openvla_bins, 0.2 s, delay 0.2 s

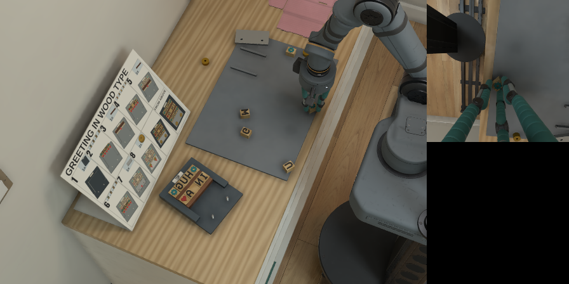R 301 -114 1861, 6 46 88, -90 41 -15, 27. Base. Camera 1644, -6 -47 -88

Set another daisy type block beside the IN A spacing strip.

127 119 112 128 128 128 42 128 128 128
